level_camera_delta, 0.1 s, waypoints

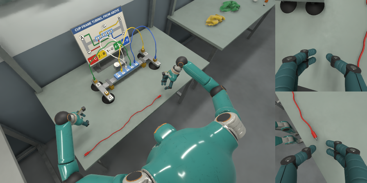R 212 949 645, -31 94 -14, -23 7 97, 24, tips 0 -21 145, 12 20 147, -12 20 146. L -325 927 371, 13 93 36, 74 15 -65, 24, tips 0 21 146, 12 -20 147, -12 -20 147. Base. Camera 1040, 1 85 53, 100 -1 0

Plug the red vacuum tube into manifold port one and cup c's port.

R545520490510480490501t500500500i500501500m500501500 L510535450480528503501t500500500i500500500m500501499 B499500500
